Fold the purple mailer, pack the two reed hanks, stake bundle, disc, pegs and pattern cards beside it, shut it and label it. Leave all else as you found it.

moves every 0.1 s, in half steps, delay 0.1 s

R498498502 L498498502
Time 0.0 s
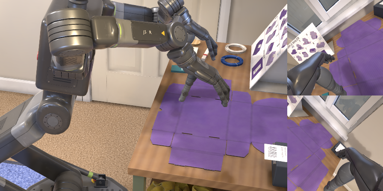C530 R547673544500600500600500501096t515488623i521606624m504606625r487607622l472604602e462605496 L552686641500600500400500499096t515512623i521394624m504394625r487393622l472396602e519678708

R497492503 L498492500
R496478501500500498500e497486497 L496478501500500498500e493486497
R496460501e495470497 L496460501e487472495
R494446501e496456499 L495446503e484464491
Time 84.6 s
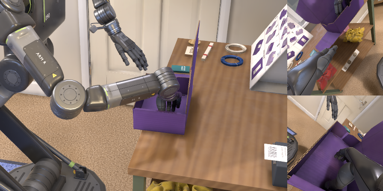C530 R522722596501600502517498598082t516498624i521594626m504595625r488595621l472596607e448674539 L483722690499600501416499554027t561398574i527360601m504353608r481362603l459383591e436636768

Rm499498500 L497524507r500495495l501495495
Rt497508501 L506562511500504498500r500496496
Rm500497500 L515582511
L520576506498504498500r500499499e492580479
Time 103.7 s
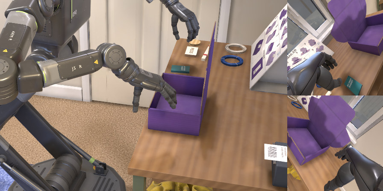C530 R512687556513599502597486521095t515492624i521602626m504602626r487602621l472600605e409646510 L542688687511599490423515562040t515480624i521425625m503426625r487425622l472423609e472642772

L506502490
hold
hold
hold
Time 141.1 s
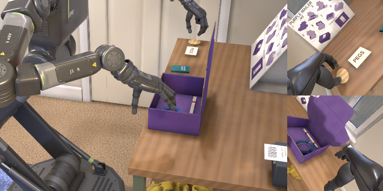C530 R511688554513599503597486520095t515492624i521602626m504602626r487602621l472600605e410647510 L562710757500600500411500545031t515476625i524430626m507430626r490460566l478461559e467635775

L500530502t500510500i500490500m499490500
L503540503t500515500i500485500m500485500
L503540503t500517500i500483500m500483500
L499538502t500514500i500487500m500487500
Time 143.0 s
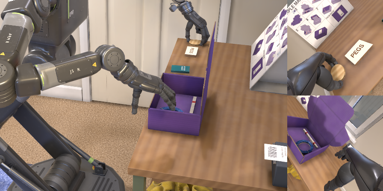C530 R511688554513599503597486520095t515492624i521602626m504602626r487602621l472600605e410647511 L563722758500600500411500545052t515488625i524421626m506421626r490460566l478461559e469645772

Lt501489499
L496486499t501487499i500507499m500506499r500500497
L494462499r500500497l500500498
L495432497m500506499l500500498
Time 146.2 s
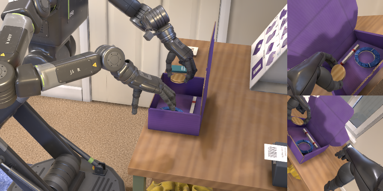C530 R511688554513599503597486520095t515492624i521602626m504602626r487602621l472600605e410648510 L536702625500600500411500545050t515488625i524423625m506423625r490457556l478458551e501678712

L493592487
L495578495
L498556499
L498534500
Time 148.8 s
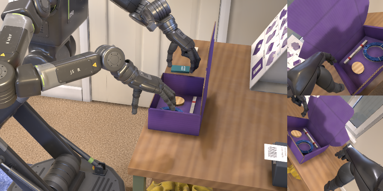C530 R511688554513599503597486520095t515492624i521602626m504602626r487602621l472600605e410648510 L539696642500600499408501540071t515497625i524411625m506410626r490459563l479461557e500676722

L519500605502492500500
L519500605502492500500
L519500606500492500500r500501501
L519500606500492500500
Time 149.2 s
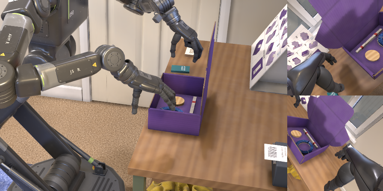C530 R511688554513599503597486520095t515492624i521602626m504602626r487602621l472600605e410648510 L543696663500600500406500535071t515497625i524411625m506410626r490459565l478461559e493671741

L519500606500492500500e457448578
L519500606502492500500
L519500605500492500500
L519500606500492500500
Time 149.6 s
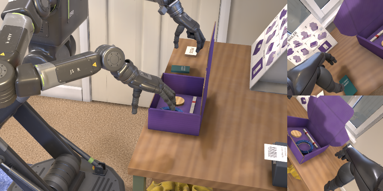C530 R511688554513599503597486520095t515492624i521602626m504602626r487602621l472600605e410647510 L547696685500600500405500530071t515497625i524411625m506410626r490460566l478461559e483660758

L519498606500492500500
L519498606500492500500
L519500606500490500500
L519502606501490498500
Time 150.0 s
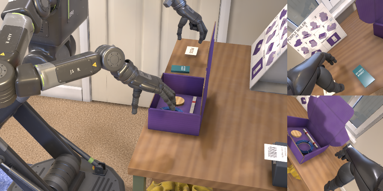C530 R511688554513599503597486520095t515492624i521602626m504602626r487602621l472600605e410647510 L552696706499600500403500525071t515497625i524411625m506410626r490460566l478461559e473647769

L516506603501492498500
L514524593
L513544581500496500500
L507564554
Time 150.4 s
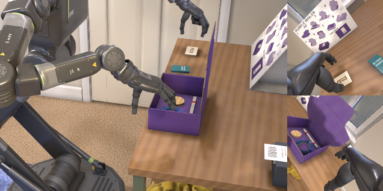C530 R511688554513599503597486520095t515492624i521602626m504602626r487602621l472600605e410647510 L556699726500600500402500520071t515497625i524411625m506410626r490460566l478461559e467633775

L501572529
L496550509
L496520501
hold
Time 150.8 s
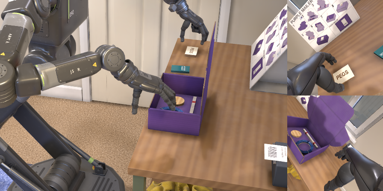C530 R511688554513599503597486520095t515492624i521602626m504602626r487602621l472600605e410647510 L557711732500600500402500520071t515497625i524411625m506410626r490460566l478461559e467636774

hold
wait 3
L496496499
hold
hold
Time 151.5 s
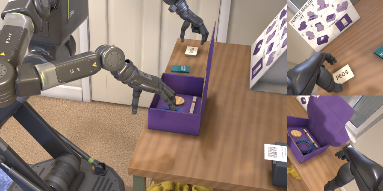C530 R511688554513599503597486520095t515492624i521602626m504602626r487602621l472600605e410647510 L557711732500600500402500520071t515497625i524411625m506410626r490460566l478461559e467636774

hold
L496520501
L496538501
L496548501
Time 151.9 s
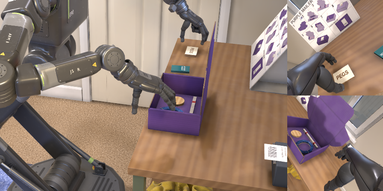C530 R511688554513599503597486520095t515492624i521602626m504602626r487602621l472600605e410647510 L557711732500600500402500519071t515497625i524411625m506410626r490460566l478461559e467637774

L498542500
L496536499
L496528499
L496518499
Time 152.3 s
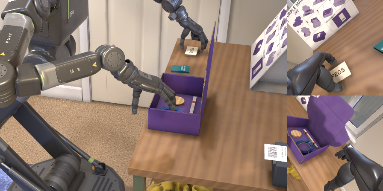C530 R511688554513599503597486520095t515492624i521602626m504602626r487602621l472600605e410647510 L557720732500600500402500520071t515497625i524411625m506410626r490460566l478461559e467643773

hold
hold
Lt500499500i500503500m500503500
Lt500493500i500508500m500509500
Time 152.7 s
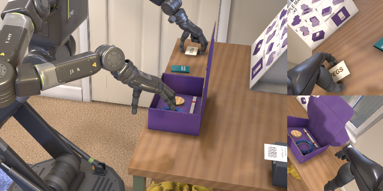C530 R511688554513599503597486520095t515492624i521602626m504602626r487602621l472600605e410647510 L557722732500600500402500520071t515497625i524411625m506411625r490460566l478461559e467645772

Lt500490500i500512500m500512500
Lt500490500i500512500m500512500
Lt500490500i500511500m500511500
Lt500490500i500505500m500505500
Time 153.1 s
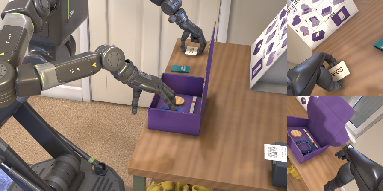C530 R511688554513599503597486520095t515492624i521602626m504602626r487602621l472600605e410647510 L557722732500600500402500520051t515489625i524424625m506423625r490460566l478461559e467645772

Lt500495500i500501500m500504500
Lt500498499i500502499m500501499
Lt501493499i500504499m500503499r500500498l501500498
Lt501490499i499506499m500505499r500500497
L496496499t501489499l501500497
L496478499t501487499i499507499m500506499r500500497
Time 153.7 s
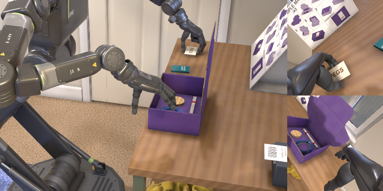C530 R511688554513599503597486520095t515492624i521602626m504602626r487602621l472600605e410648510 L557722732500600500402500520046t515487624i524426625m506426625r490460564l479461557e467645772

L495452497i500507499m500506499r500500497l501500498
L494422493l500500498
L492404485r500500497l500500498
L490400467
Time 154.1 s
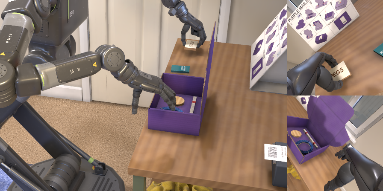C530 R511688554513599503597486520095t515492624i521602626m504602626r487602621l472600605e410647510 L557712731500600500402500519045t515487624i524427625m507426625r490460561l479461555e467639774

L486410448r500499497l500499498
L482440424
L478468409
L475488395r500499498l500499499e540584468
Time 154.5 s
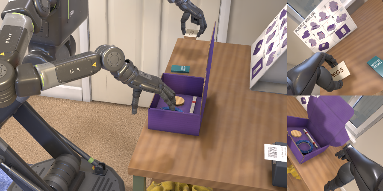C530 R511688554513599503597486520095t515492624i521602626m504602626r487602621l472600605e410647510 L554697720500600500402500519045t515487624i524427625m507427625r490459558l479460553e467634774

L474494389e549590455
L473498387e553592446
L475500387r500498499l500499499e557590435
L474500389
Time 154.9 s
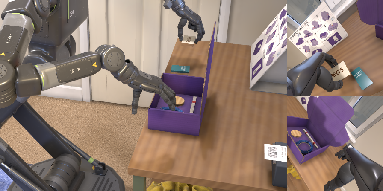C530 R511688554513599503597486520095t515492624i521602626m504602626r487602621l472600605e410648510 L550696698500600500402500519045t515487624i524427625m507427625r490459556l478459552e475650768

L474500389
L474500389
L475500387
L475500387
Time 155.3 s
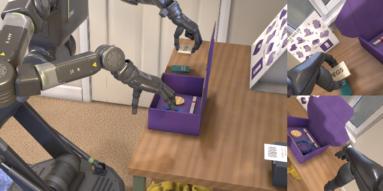C530 R511688554513599503597486520095t515492624i521602626m504602626r487602621l472600605e410647510 L545696676500600500402500519045t515487624i524427625m507427625r490457556l478458551e486665753

L476500389
L474500389
L474500389e543524397
L474500389500502500500
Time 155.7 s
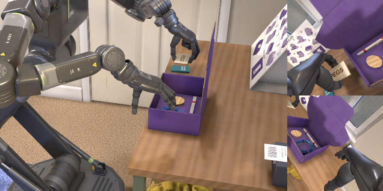C530 R511688554513599503597486520095t515492624i521602626m504602626r487602621l472600605e410647510 L541696653500600500402500519045t515487624i524427625m507427625r490457556l478458551e495674733

L476500391
L475508395
L477520403
L481550428
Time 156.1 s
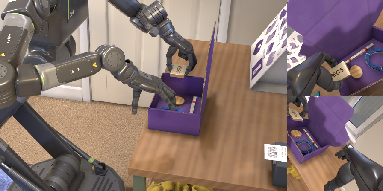C530 R511688554513599503597486520095t515492624i521602626m504602626r487602621l472600605e410648510 L536697632500600500402500520045t515487624i524427625m507427625r490457556l478458551e501678712

L489574453
L493586477e478522495
L495580489e481518505
L495562497e485514508
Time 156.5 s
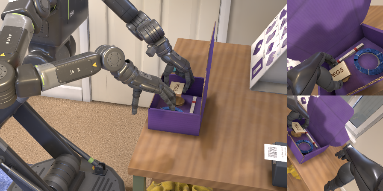C530 R511688554513599503597486520095t515492624i521602626m504602626r487602621l472600605e410648510 L534711623500600500402500520045t515487625i524427625m507427625r490457556l478458551e498683704

L496544501e489510505
L498522500
hold
L498500499
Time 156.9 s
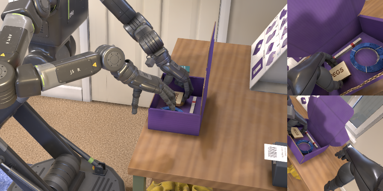C530 R511688554513599503597486520095t515492624i521602626m504602626r487602621l472600605e410648510 L534719623500600500402500520045t515487625i524427625m507427625r490457556l478458551e495685705

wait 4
L498502499
hold
hold
L498500500t501491499i499505499
L498494500t500497500i500502500m500502500
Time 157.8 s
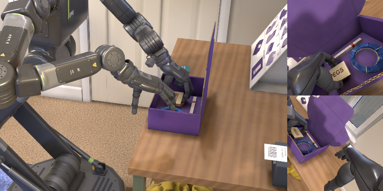C530 R511688554513599503597486520095t515492624i521602626m504602626r487602621l472600605e410648510 L534719623500600500402500520045t515487625i524427625m507427625r490457556l478458551e495685705

L498474500t500501500i500499500m500499500
L498450499t500501500i500498500
L497420497t500501500i500498500m500498500
L498404499t500502500i500498500m500497500
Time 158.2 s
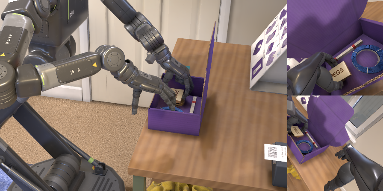C530 R511688554513599503597486520095t515492624i521602626m504602626r487602621l472600605e410648510 L534714623500600500402500520049t515489625i524426625m507425625r490457556l478458551e496684705

L498412509502508500500t500505500i500493500m500493500r500501501l500501501e533466498
L499436521502516500500t500509500i500487500m500487500r500501502e526468523
L501466537500526500500t500507500i500487500m500488500r500502506l501502505
L503486549500534500500t500503500r500501504l501501503
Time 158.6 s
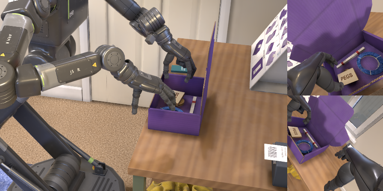C530 R511688554513599503597486520095t515492624i521602626m504602626r487602621l472600605e410648511 L535698625500600500403500525061t515494625i524418625m507418626r490458557l478459552e502679705

L503498555500538502500l501501506
L502500553500540500500t500499500r500502503
L502500553500540500500r500502503l500501504
L502500553500540500500r500501503l500500502
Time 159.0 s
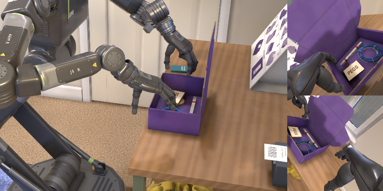C530 R511688554513599503597486520095t515492624i521602626m504602626r487602621l472600605e410648511 L536696636500600500413500548072t515497625i524410625m507410626r491459561l479461557e501675721

L502500553500538500500
L503500555500538500500r500500502
L503500555500538500500r500500502
L502500553500540500500r500499501
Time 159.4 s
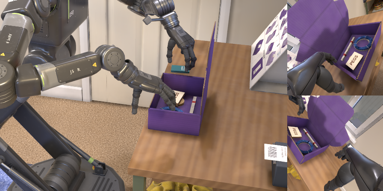C530 R511688554513599503597486520095t515492624i521602626m504602626r487602621l472600605e410648510 L537696647500600500429500570071t515496625i524410625m507410626r491461565l479461559e497669736

L502500553500540502500
L502500553500538502500
L503500555500538500500
L502500553498538500500
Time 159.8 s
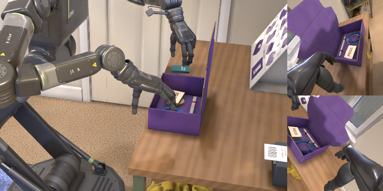C530 R511688554513599503597486520095t515492624i521602626m504602626r487602621l472600605e410647510 L538696658500600501451499587071t515496625i524410625m507410626r491460566l479461559e493662748

L502500553500538500500
L502500553500540500500
L502500553500540500500
L502500553500540500500
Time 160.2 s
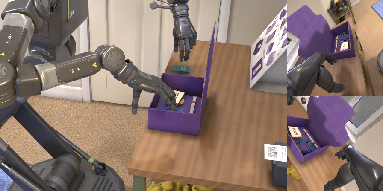C530 R511688554513599503597486520095t515492624i521602626m504602626r487602621l472600605e410647511 L539696669500600500476500597071t515496625i524410625m507410626r491460566l479461559e489656755

L503502555500540500500
L503506555500538500500
L506524558500526500500
L506544558500514500500
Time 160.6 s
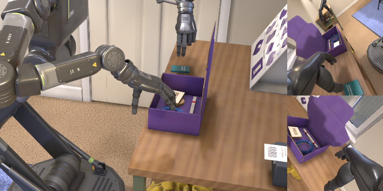C530 R511688554513599503597486520095t515492624i521602626m504602626r487602621l472600605e410647510 L540697680500600499503501600071t515496625i524410625m507410626r491460566l479461559e487654758

L505564546
L502570526502502500500e500518492
L498550511
L499520502
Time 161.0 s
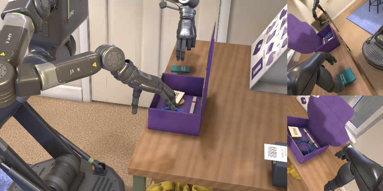C530 R511688554513599503597486520095t515492624i521602626m504602626r487602621l472600605e410647510 L541708689500600499510501600071t515496625i524410625m507410626r491460566l479461559e484655760

L498502499
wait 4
L498498499
hold
hold
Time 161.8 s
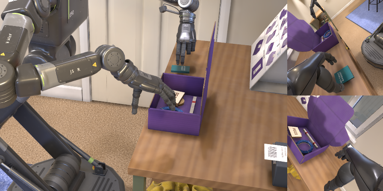C530 R511688554513599503597486520095t515492624i521602626m504602626r487602621l472600605e410648510 L541711690500600500510500600071t515496625i524410625m507410626r491460566l479461559e484655760

hold
L498518499500502500500
L500538500500504500500
L500548500500504500500
L500542500
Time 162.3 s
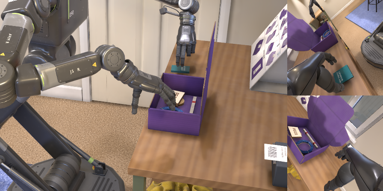C530 R511688554513599503597486520095t515492624i521602626m504602626r487602621l472600605e410648510 L542714690500600500511500599071t515496625i524410625m507410626r491460566l479461559e485657759

L500536500
L498530500
L496518499
hold
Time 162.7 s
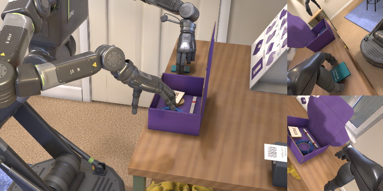C530 R511688554513599503597486520095t515492624i521602626m504602626r487602621l472600605e410648510 L542722690500600500512500599071t515496625i524410625m507410626r491460566l479461559e485660757

hold
Lt500498500i500503500m500503500
Lt500493500i500509500m500508500
Lt500489500i500512500m500512500
Lt500489500i500512500m500512500
